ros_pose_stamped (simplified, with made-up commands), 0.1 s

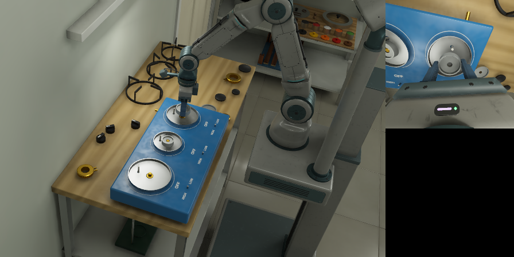R 465 54 115, 0 0 -100, 25 -97 0, 55. Base. Camera 143 1412 1246, 15 -74 -66, -95 -29 11
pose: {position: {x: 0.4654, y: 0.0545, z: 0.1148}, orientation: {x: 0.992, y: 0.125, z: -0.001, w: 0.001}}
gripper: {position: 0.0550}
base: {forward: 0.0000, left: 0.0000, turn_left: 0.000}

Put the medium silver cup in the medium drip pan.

pose: {position: {x: 0.4657, y: 0.0543, z: 0.1107}, orientation: {x: 0.992, y: 0.125, z: -0.001, w: 0.001}}
gripper: {position: 0.0450}
